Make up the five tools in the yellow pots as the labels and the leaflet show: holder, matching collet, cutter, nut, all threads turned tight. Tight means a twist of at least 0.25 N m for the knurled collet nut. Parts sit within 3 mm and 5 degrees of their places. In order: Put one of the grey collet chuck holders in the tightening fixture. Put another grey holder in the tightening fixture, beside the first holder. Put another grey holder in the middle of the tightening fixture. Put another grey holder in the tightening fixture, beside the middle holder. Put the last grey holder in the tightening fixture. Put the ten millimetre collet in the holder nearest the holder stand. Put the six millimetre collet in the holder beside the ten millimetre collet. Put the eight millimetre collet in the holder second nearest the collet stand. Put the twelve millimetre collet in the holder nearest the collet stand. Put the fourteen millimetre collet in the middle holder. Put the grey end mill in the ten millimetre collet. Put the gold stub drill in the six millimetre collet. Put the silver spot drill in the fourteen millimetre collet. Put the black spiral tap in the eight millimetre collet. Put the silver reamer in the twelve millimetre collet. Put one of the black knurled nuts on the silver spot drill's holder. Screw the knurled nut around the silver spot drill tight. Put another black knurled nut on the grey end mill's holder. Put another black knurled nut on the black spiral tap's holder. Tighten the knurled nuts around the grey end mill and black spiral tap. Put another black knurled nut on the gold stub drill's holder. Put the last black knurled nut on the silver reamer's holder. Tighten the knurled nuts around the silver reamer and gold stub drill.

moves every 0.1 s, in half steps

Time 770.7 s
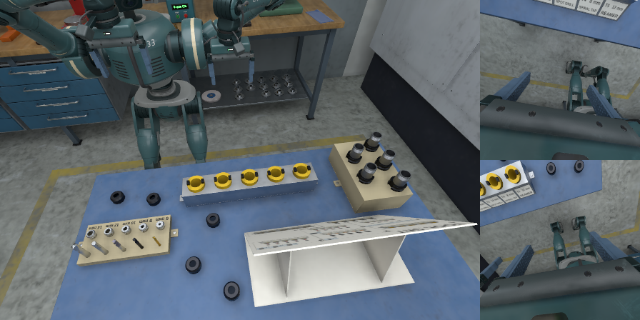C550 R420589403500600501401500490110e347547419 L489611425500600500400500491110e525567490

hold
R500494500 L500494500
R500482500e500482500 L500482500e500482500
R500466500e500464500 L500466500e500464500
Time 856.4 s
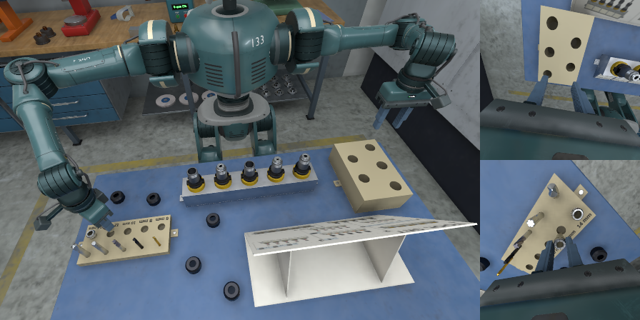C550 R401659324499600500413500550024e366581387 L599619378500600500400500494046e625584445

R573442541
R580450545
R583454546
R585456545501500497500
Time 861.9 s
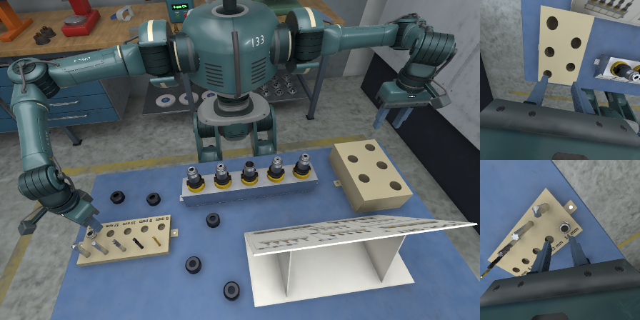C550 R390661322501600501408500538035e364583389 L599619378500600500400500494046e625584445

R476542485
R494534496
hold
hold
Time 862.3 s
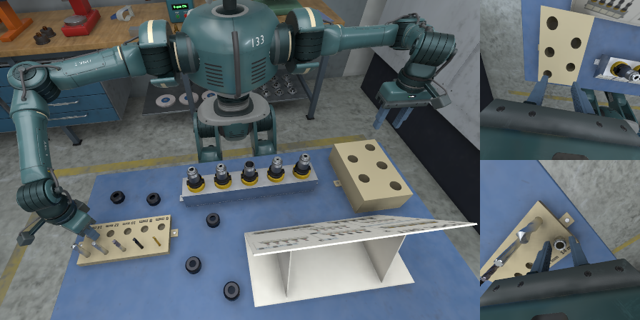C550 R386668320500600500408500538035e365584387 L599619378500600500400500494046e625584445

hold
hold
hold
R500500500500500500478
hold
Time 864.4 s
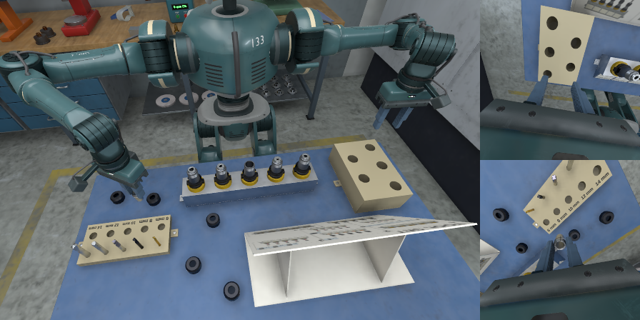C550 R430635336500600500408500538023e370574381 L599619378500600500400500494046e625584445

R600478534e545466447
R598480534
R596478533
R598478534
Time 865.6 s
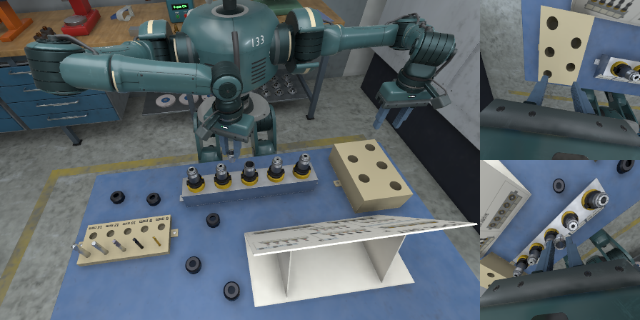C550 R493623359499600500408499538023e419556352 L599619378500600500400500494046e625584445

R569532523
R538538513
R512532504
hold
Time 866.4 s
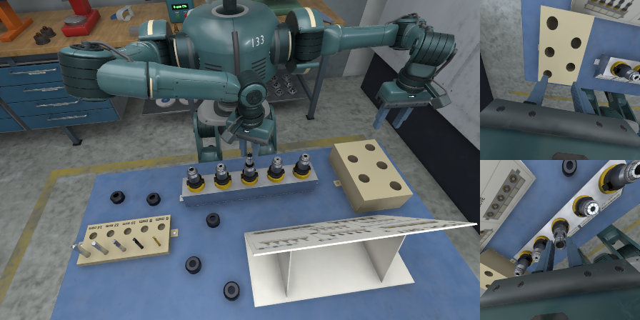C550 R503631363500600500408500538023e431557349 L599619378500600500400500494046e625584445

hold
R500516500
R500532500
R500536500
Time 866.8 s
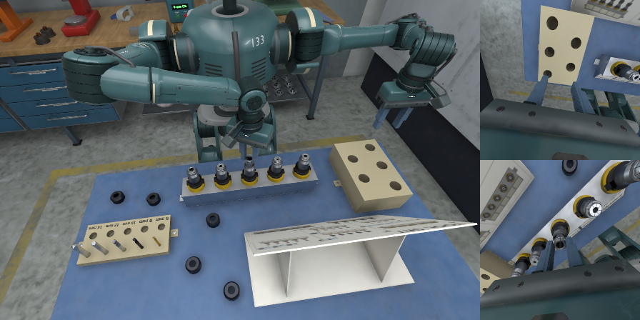C550 R503635363500600500408500538023e432559349 L599619378500600500400500494046e625584445

R499528498
R498524501
R500520500
R500512500
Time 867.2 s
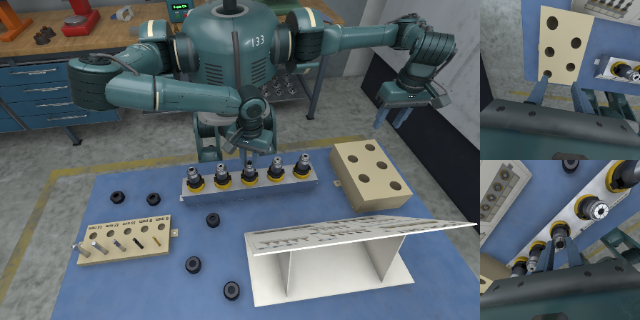C550 R503639363500600500408500538023e432562348 L599619378500600500400500494046e625584445

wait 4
R500500500
hold
hold
hold
R500500500500500500510
hold
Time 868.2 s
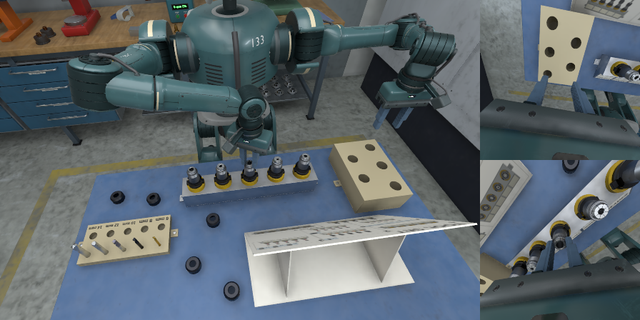C550 R503639363500600500408500538023e432562348 L599619378500600500400500494046e625584445

R497490499
R492468494500498500500
R476454485500496500500
R443458469500492500491
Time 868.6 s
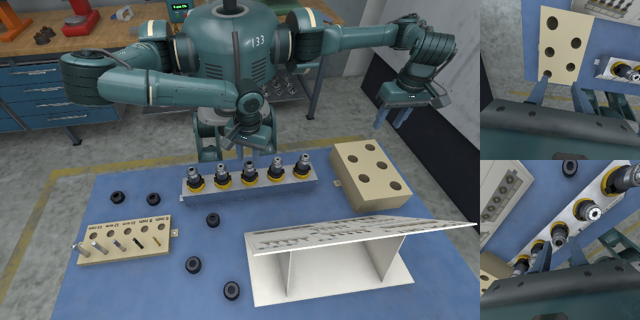C550 R501634361500600500407500537033e429559349 L599619378499600500400499494046e625584445

R417476454500490500500
R403498444500492500500
R403516444501492502500e405518524
R404522446501492502500e410522528
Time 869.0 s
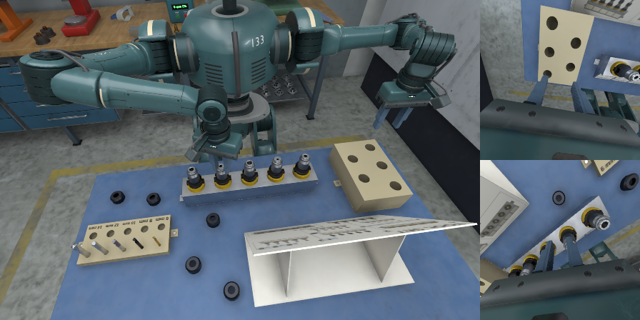C550 R481632350500600500405500531024e407562353 L599619378499600500400499494046e625584445

R406522445500492500500e414526533
R404524446500494500500e424526536
R403524444501494502500
R406524445501494502500
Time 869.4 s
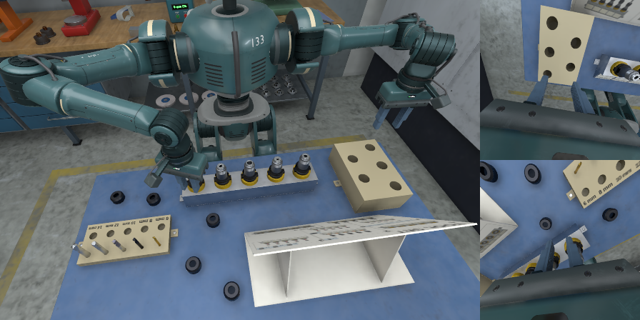C550 R461637338500600500403500525024e390567361 L599619378499600500400499494046e625584445

R403524444501492502500
R403524444498492501500
R404524446498494501500
R408524447500494500500e471516527
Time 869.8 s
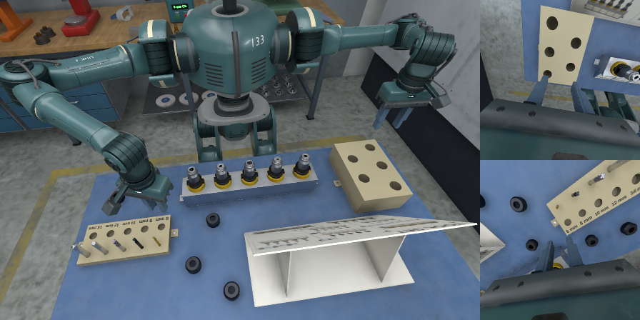C550 R440642326500600500402500520024e379573369 L599619378499600500400499494046e625584445

R413522447501492502500e478508522
R418520452499492503500
R422522457498494501500
R425528458500494500500
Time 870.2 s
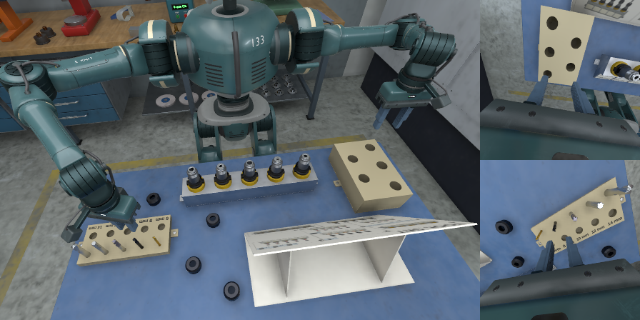C550 R422647315500600500401500515024e375576373 L599619378499600500400499494046e625584445

R437536464
R466548480
R489554491498498501500
R499550498
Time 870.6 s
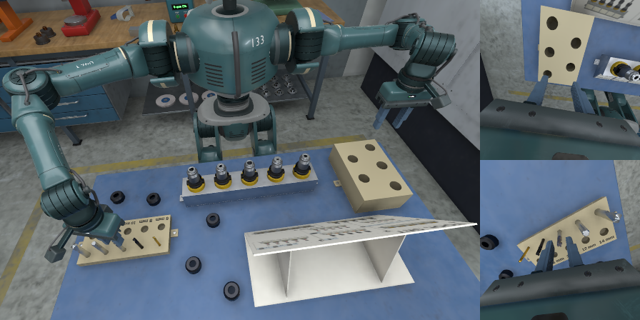C550 R413657310500600500401500513024e375580372 L599619378500600500400500494046e625584445

R500538500
R500520500
hold
hold
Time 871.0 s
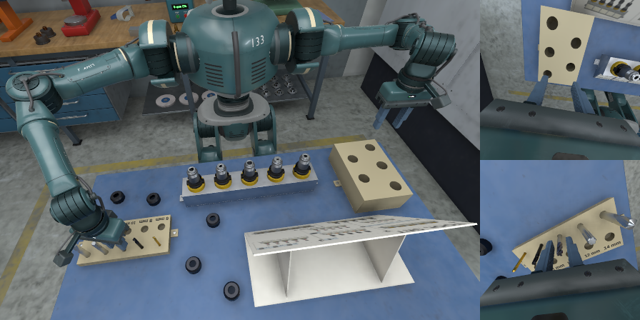C550 R413662310500600500401500513024e376582371 L599619378500600500400500494046e625584445

hold
hold
R500500500500500500476
hold
hold
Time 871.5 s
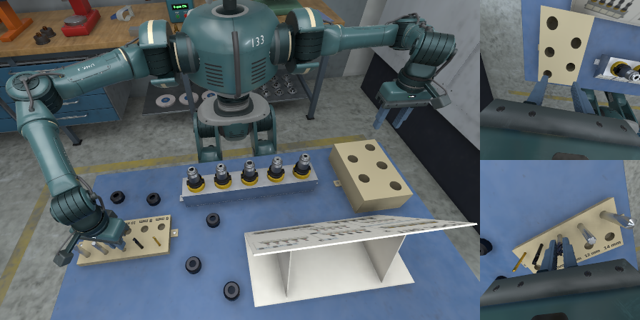C550 R413662310500600500401500513010e376582371 L599619378500600500400500494046e625584445

hold
hold
hold
R500490500
R500462500
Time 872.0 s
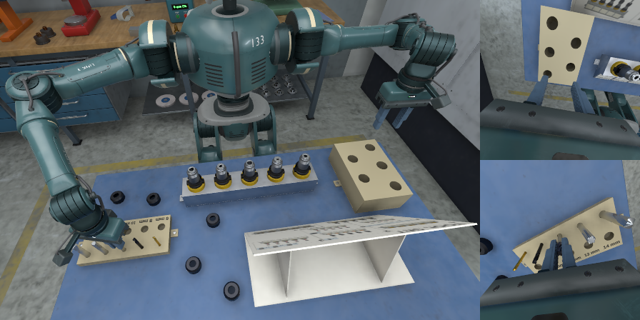C550 R413661310500600500401500513009e376582371 L599619378500600500400500494046e625584445

R503432501e493474511
R510408505e495466510
R525398511e497466509
R544404519e503468503
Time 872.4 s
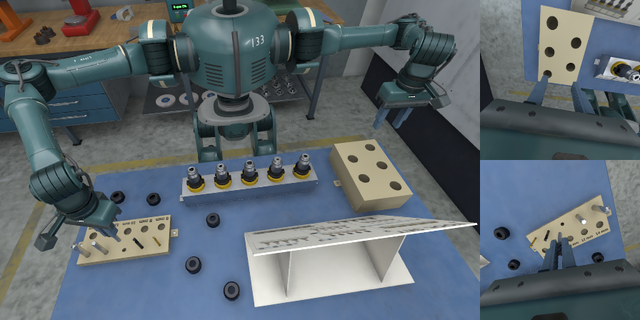C550 R417641312500600499401500513009e374576374 L599619378500600500400500494046e625584445

R565420529e511468494
R584444537e518472485
R596464541e528476476
R601478544e534480470
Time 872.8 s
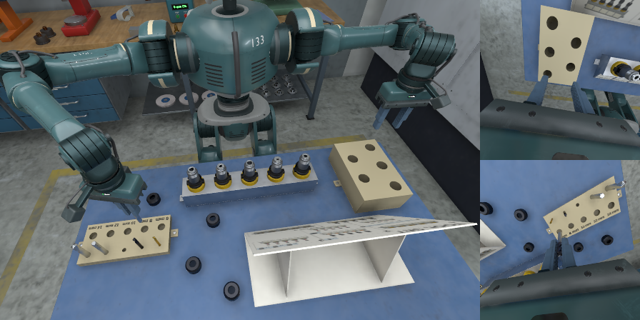C550 R435630320499600500401499513009e378569371 L599619378500600500400500494046e625584445

R603486543e541480465
R603490543e547478463
R603490543e553474463
R602488546
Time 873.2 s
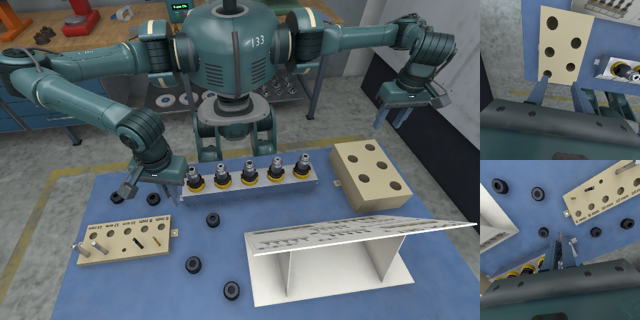C550 R457627330499600500401499513009e388564363 L599619378500600500400500494046e625584445

R604488545
R604488545
R606490545
R604488545e587476471
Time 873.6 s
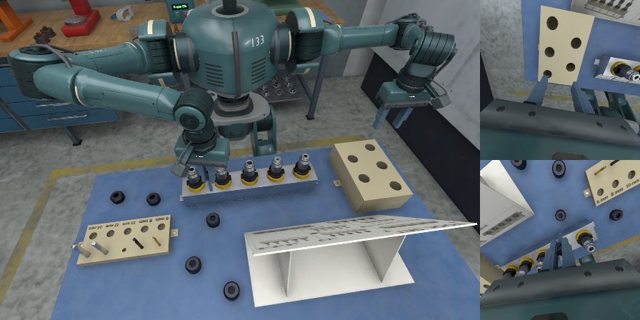C550 R480625340499600500401499512009e404560355 L599619378500600500400500494046e625584445

R603488543e591478476
R604488545e595480481
R604490545e599484488
R604488545e599484494
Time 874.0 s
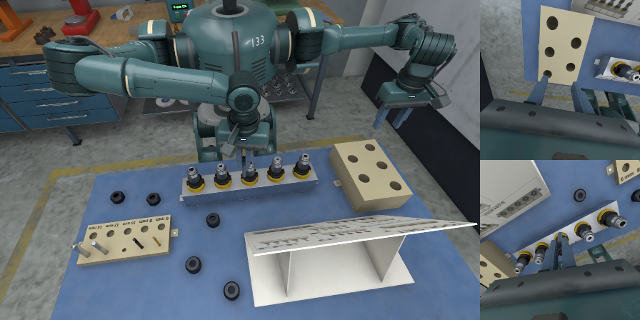C550 R499623348499600500401499513009e425555351 L599619378500600500400500494046e625584445

R604488545
R604488545
R604490545
R599490543
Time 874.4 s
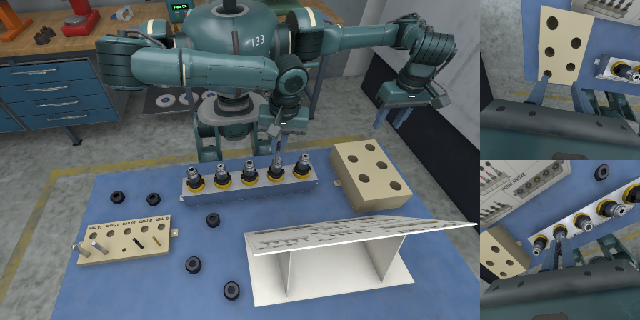C550 R524620359499600500401499512009e447554352 L599619378500600500400500494046e625584445

R594494542
R592500541
R581510534e578508531
R556522523
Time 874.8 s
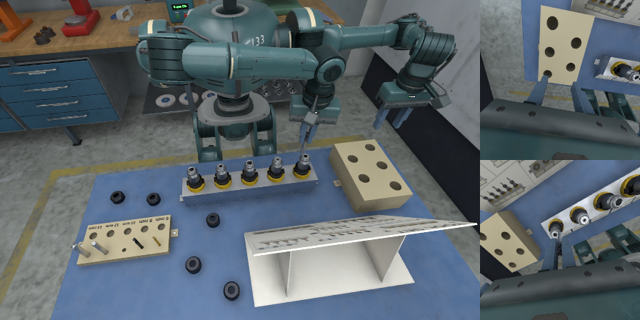C550 R543621368499600501401499512009e467556358 L599619378500600500400500494046e625584445

R532526513
R512516504
hold
hold
hold
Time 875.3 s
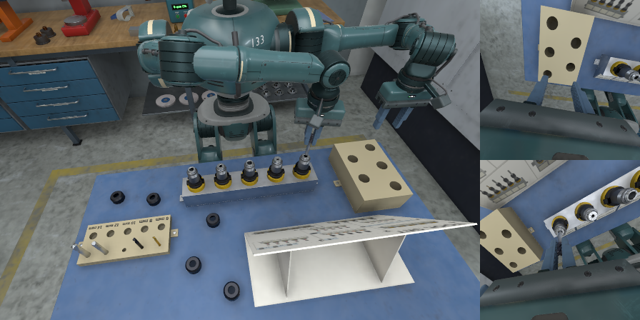C550 R545624369500600500401500513009e471558359 L599619378500600500400500494046e625584445

hold
R499500498
R499504498
R497510499
R498512501
R500512500
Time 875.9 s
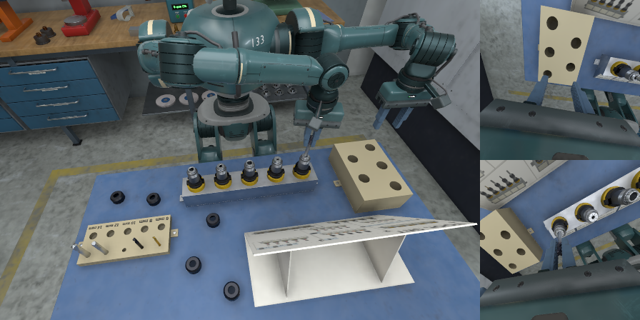C550 R545626368500600500401500513009e471558359 L599619378500600500400500494046e625584445

R500512500
R500512500
R500510500
R500510500
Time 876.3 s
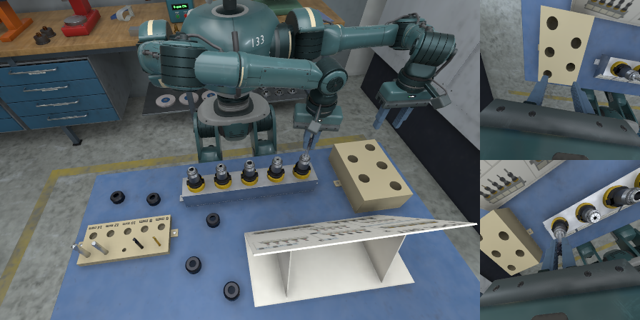C550 R545628368500600501401500512009e471560358 L599619378500600500400500494046e625584445

R500510500
R500510500
R500510500
R500510500
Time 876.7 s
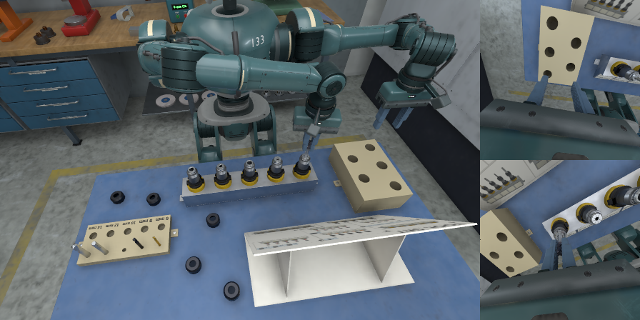C550 R545630369500600501401500512009e472561358 L599619378500600500400500494046e625584445

R500512500
R500512500
R500510500
R500510500
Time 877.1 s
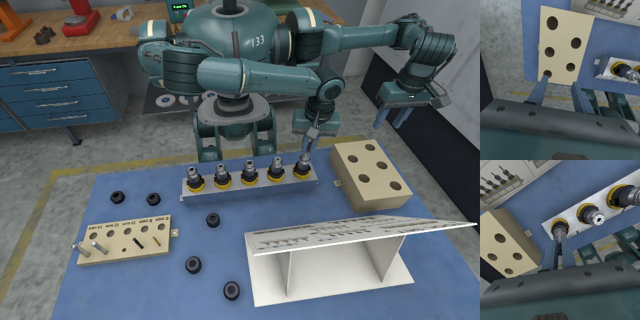C550 R545633369500600500401500512009e472562358 L599619378500600500400500494046e625584445

R500510500
R500508500
R500504500
hold
hold
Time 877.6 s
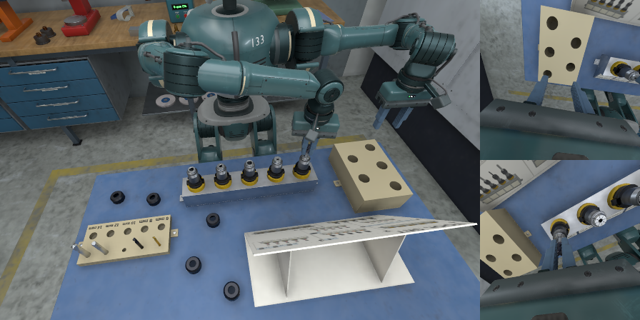C550 R545634369500600500401500512009e472562358 L599619378500600500400500494046e625584445

R500502500500500500511
hold
hold
hold
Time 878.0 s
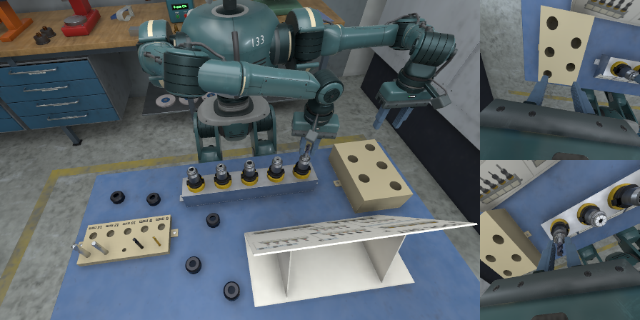C550 R545634369500600500401500512020e472563358 L599619378500600500400500494046e625584445

R500490500
R500464500
R492440494
R470430485500498500500
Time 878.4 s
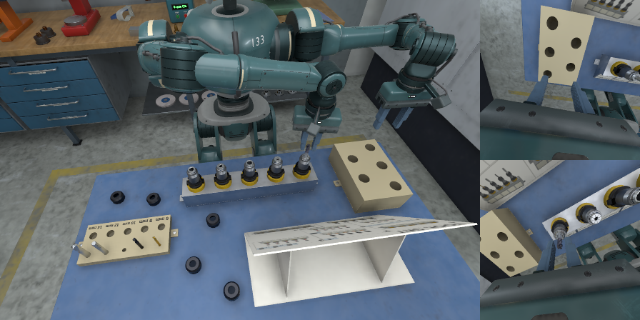C550 R544627368500600500401500513020e471559358 L599619378499600500400499494046e625584445

R447442474500494500500
R421474461500492500500
R408504453500492500500e410492471
R403522450501492502500
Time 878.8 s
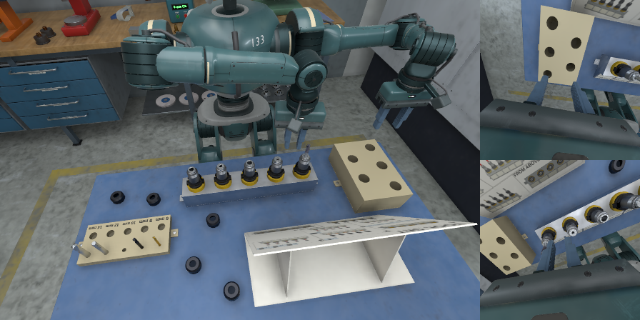C550 R529621360501600500400501508020e454555353 L599619378499600500400499494046e625584445

R404530452501494502500
R404534452501494502500
R406532452500494500500
R404532452501494502500e408516495
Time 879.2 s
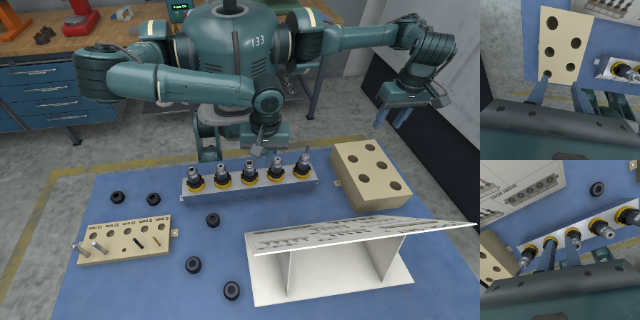C550 R509627350500600500400500503020e434559349 L599619378499600500400499494046e625584445

R404532452501494502500e412514502
R406532452500494500500
R406532452500494500500
R406532452499494503500
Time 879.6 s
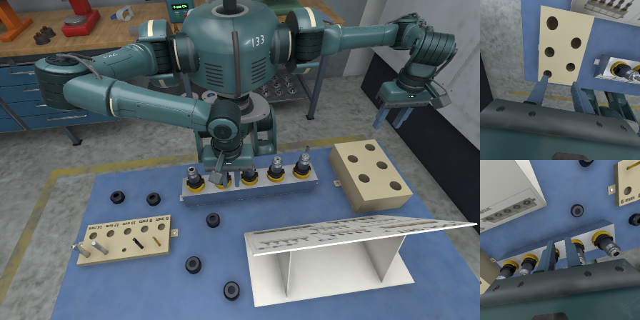C550 R488634339501600500400501498020e415563350 L599619378499600500400499494046e625584445

R406530453499494503500
R404532454501494502500
R406532452500494500500e433520527
R406532452500494500500e438516529
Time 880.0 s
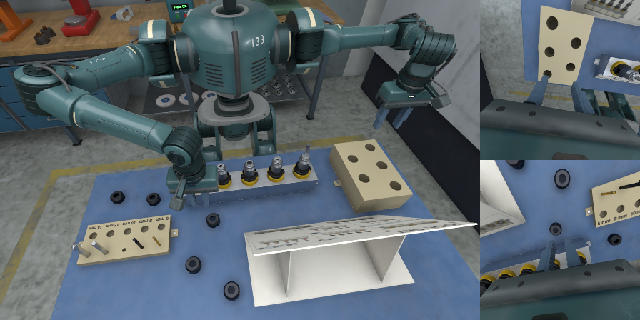C550 R470640331500600500400500494020e399568355 L599619378499600500400499494046e625584445

R408528453500494500500
R414528457501496502500
R419530460501496502500
R421532461498494501500
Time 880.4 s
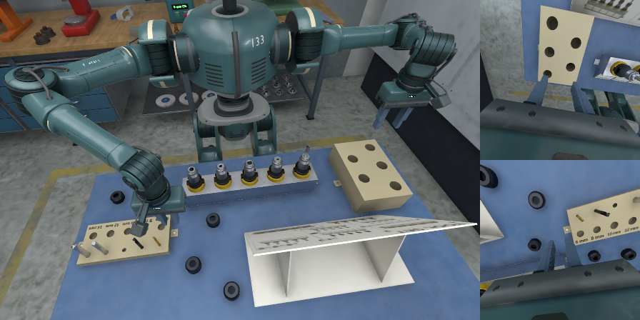C550 R449648319500600501401500490020e389573360 L599619378499600500400499494046e625584445

R433538465498494501500
R452546476
R475550487
R490548495
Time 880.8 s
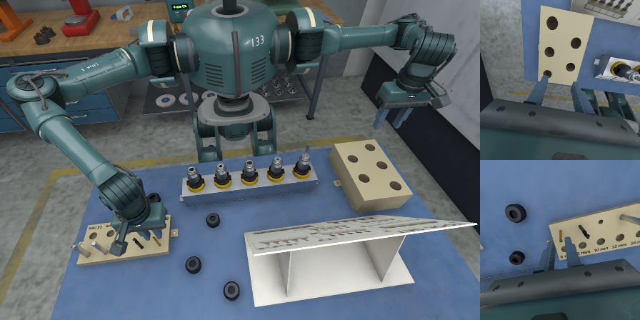C550 R438657314500600500401500487020e385578362 L599619378500600500400500494046e625584445

R497538499
R502520499e505498496
Re505496496
hold
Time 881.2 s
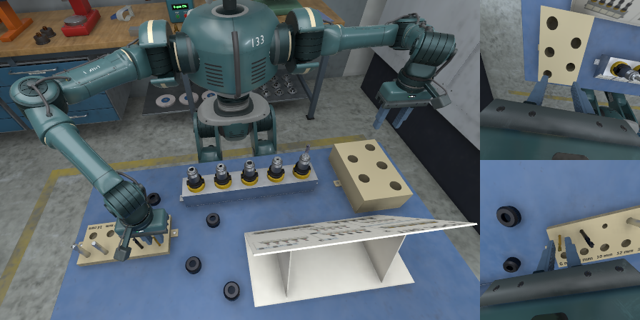C550 R438662314500600500401500487020e386579361 L599619378500600500400500494046e625584445

hold
hold
hold
R500500500500500500480
hold
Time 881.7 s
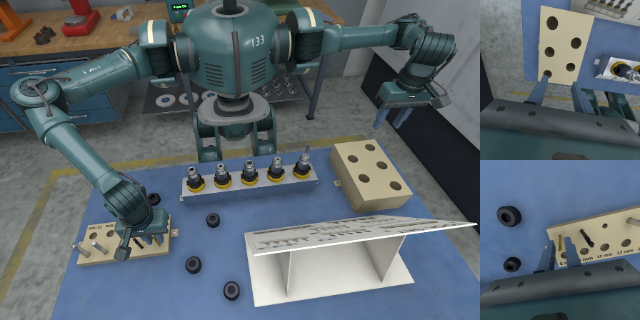C550 R438662314500600500401500487015e386580361 L599619378500600500400500494046e625584445

hold
hold
hold
hold
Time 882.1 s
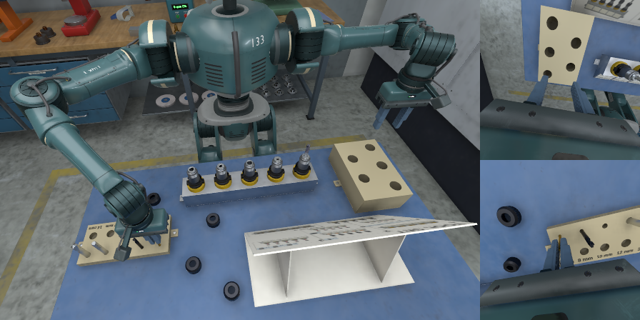C550 R438662314500600500401500487005e386580361 L599619378500600500400500494046e625584445

R500488500
R501462502
R511438507
R532424521
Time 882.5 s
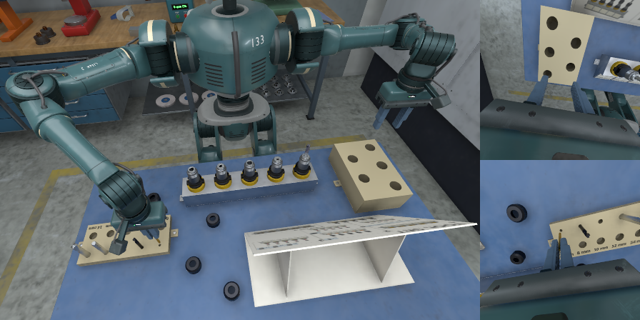C550 R440653315500600500401500487005e385577363 L599619378500600500400500494046e625584445

R555424532
R574438543e525464487
R584452550e537468479
R590462554e541470478
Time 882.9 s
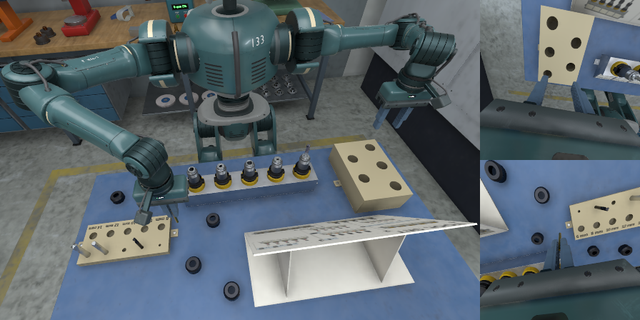C550 R456640325499600500401499487005e390570360 L599619378500600500400500494046e625584445

R592468553e549472475
R592470553
R593470555
R593472555
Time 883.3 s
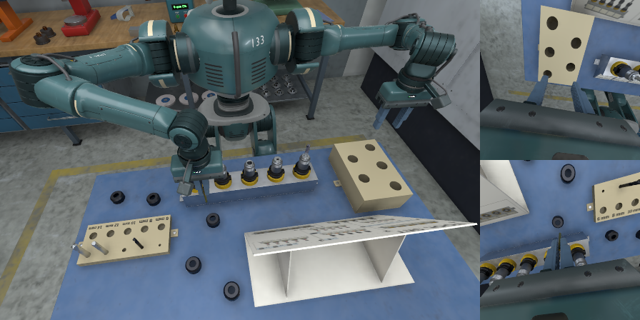C550 R476633337499600500401499487005e402564355 L599619378500600500400500494046e625584445

R593470555e573470480
R592470553
R594468555
R593470557
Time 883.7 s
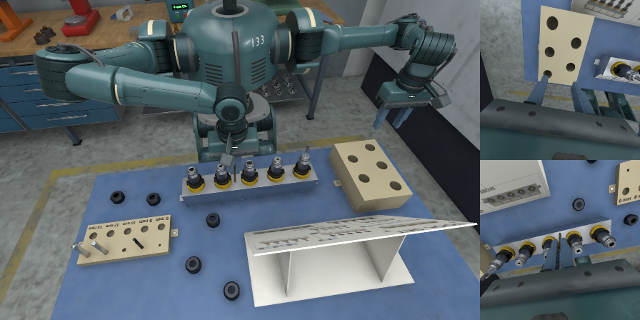C550 R496627349499600500401499487005e419558351 L599619378500600500400500494046e625584445

R593470555
R587472551e583476504
R584478550e581478509
R582486548
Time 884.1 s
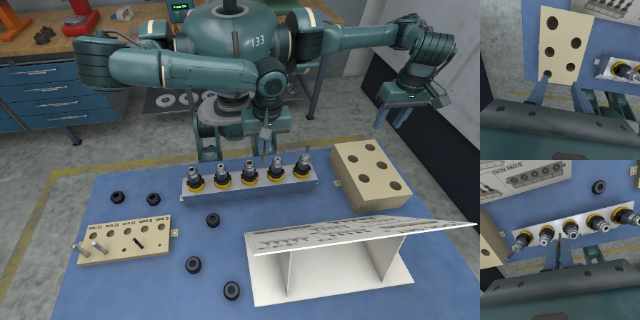C550 R512622359499600500401499487005e438554351 L599619378500600500400500494046e625584445

R572496543
R553510531
R529518518
R511514507
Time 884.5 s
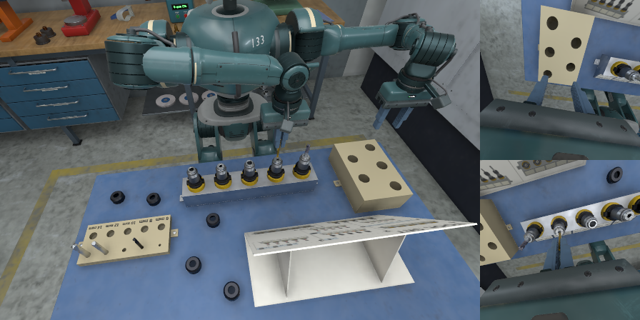C550 R524624366499600500401499487005e451554352 L599619378500600500400500494046e625584445

R502504499499500498500
hold
hold
R500500500
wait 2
R500502500
